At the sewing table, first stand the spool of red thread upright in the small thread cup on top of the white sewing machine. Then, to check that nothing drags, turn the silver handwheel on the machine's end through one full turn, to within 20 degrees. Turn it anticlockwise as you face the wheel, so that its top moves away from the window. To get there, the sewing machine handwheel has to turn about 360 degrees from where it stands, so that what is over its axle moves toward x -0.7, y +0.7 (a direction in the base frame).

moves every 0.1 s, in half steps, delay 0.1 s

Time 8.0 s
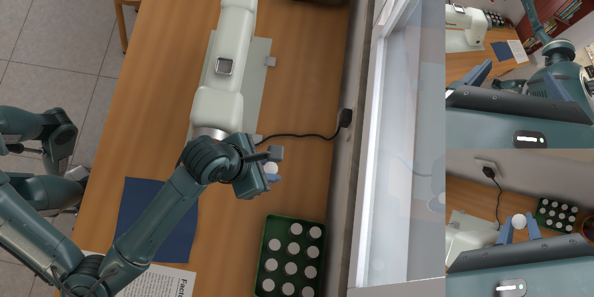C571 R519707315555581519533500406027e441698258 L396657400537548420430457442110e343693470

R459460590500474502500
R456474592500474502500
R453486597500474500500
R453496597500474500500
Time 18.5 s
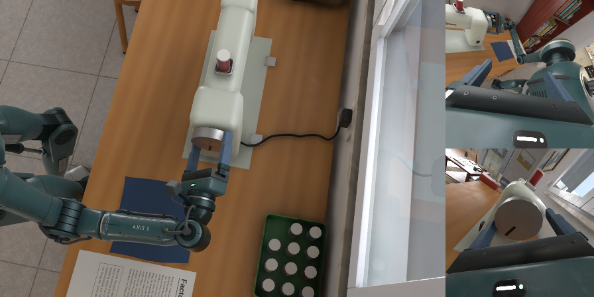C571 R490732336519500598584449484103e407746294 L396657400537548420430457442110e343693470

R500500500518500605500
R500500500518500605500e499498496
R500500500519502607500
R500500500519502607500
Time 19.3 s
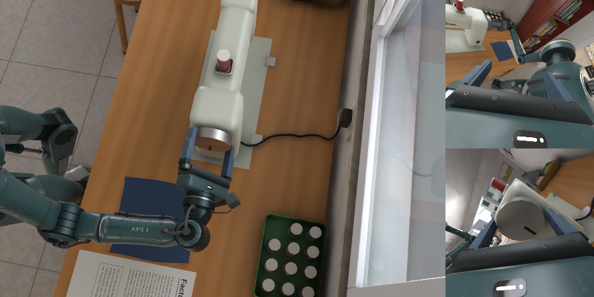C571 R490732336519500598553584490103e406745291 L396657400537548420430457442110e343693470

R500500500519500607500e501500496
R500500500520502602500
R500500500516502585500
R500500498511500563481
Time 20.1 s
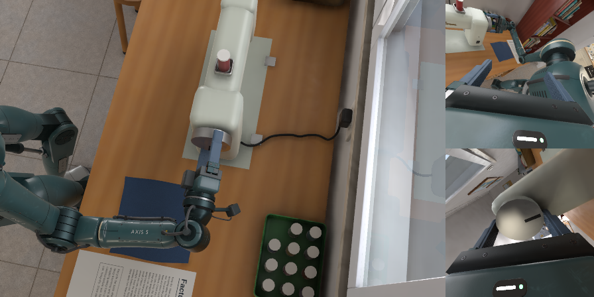C571 R490733335519500598467594506089e406745288 L396657400537548420430457442110e343693470

R500496500500500498492
hold
R500496500501500494500
R500496500495500468500
R500496500490500441500e503500512
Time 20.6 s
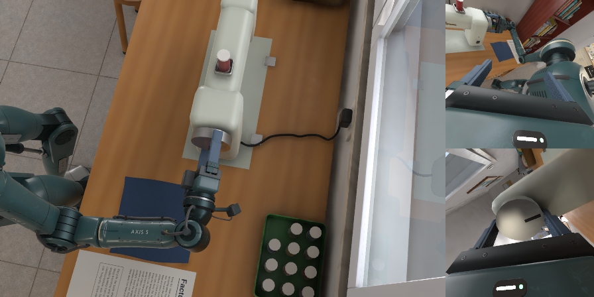C571 R490733335519500598477597504089e406745288 L396657400537548420430457442110e343693470

R500496500487498417500
R500496500484498405500
R500496500483500399500
R500496500484500397500e501502514
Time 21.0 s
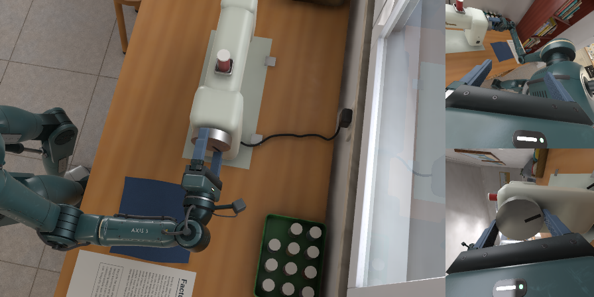C571 R490733335519501598545589490089e406745290 L396657400537548420430457442110e343693470

R500496500485498399500
R500496500485498399500
R502496500484496397500
R502496500485496399500e507500513
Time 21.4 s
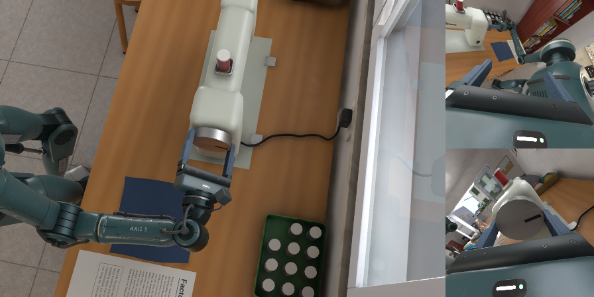C571 R489733336520502598593530480089e405745292 L396657400537548420430457442110e343693470

R502498500485496399500
R502498500485496399500
R502498500483494399500
R502498500483494399500e512498506
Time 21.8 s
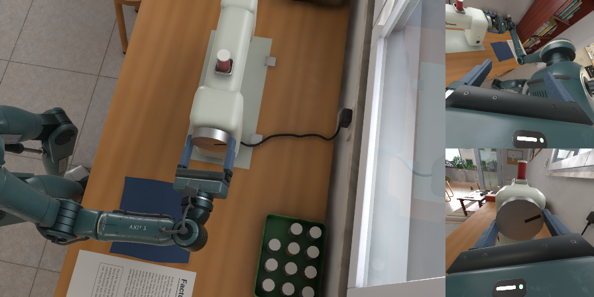C571 R489733336521500598587453482089e405746293 L396657400537548420430457442110e343693470

R504498499483494399500
R504498499482494404500
R503498497483496418500
R503496497486498440500e509498502
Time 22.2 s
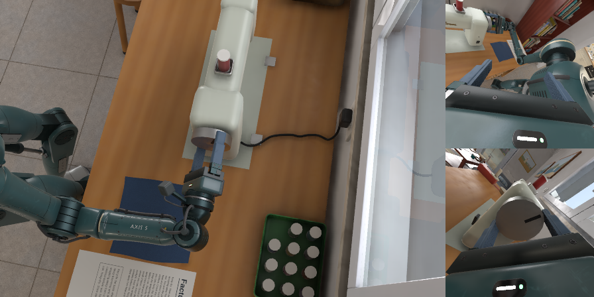C571 R489733336519499598534406492089e406746294 L396657400537548420430457442110e343693470

R504496499492498467500
R504496499495498489500
hold
hold
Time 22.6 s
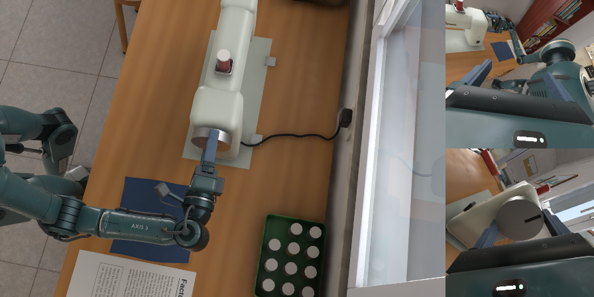C571 R489733336519499598519402495089e406746295 L396657400537548420430457442110e343693470

R500500500500500500500
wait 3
R500500500500500502510
R500500500500500502508
hold
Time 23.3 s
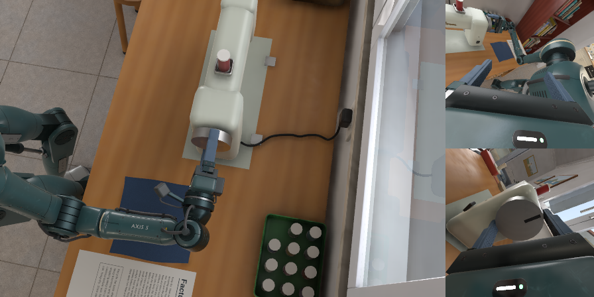C571 R489733336519499598520402495097e406746295 L396657400537548420430458442110e343693470

R500502500500500500500
R498500490498500500509
R496498464
R491496434
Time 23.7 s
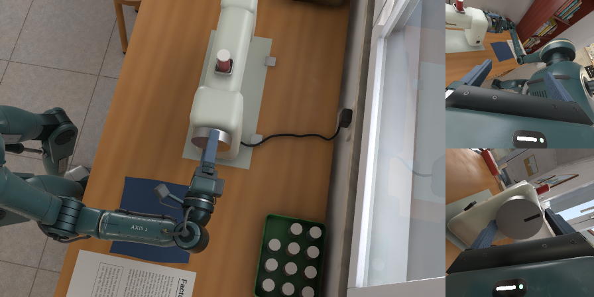C571 R489733332519500598520402496106e406745293 L396657400537548420430457442110e343693470

R485492411
R484488407
R486490421e502490463
R489492443e503492477
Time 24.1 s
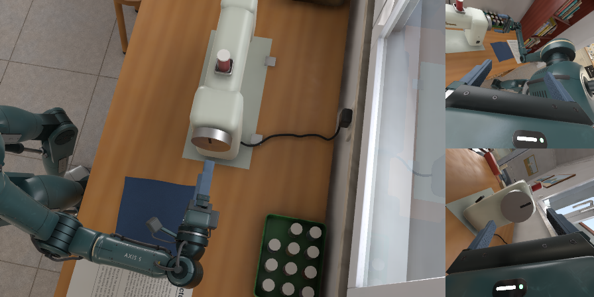C571 R485731313519500598520402496106e405744283 L396657400537548420430458442110e343693470

R496496472
R499500494
hold
hold
hold
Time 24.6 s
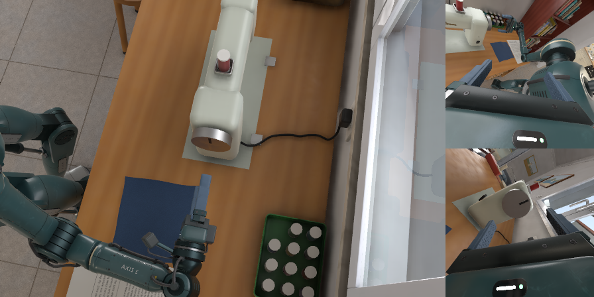C571 R485730310519499598520402496106e405743282 L396657400537548420430457442110e343693470

hold
R500502502
hold
hold
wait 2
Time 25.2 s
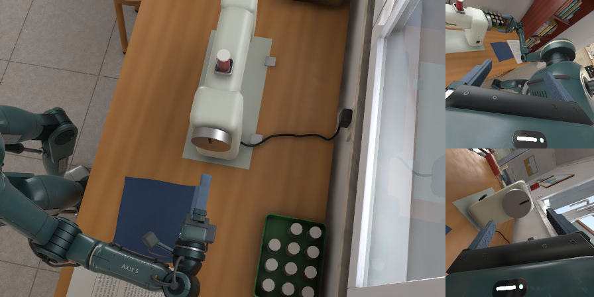C571 R485730310519499598520402496106e405743282 L396657400537548420430457442110e343693470

hold
hold
hold
hold
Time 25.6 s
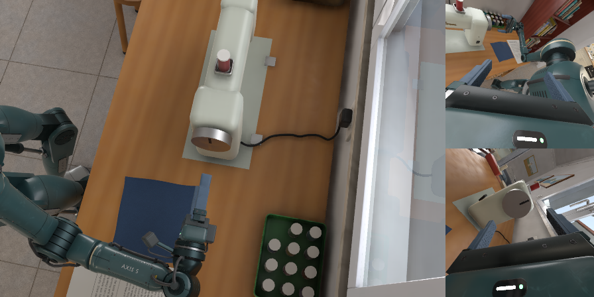C571 R485730310519499598520402496106e405743282 L396657400537548420430457442110e343693470

hold
hold
hold
hold
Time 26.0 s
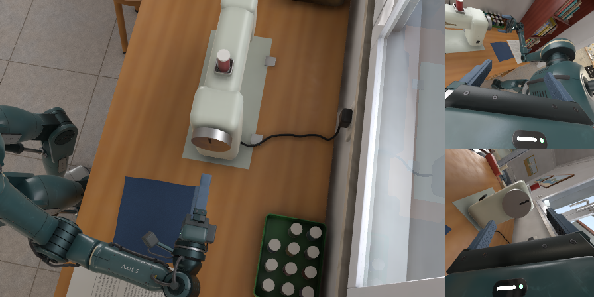C571 R485730310519499598520402496106e405743282 L396657400537548420430457442110e343693470

done
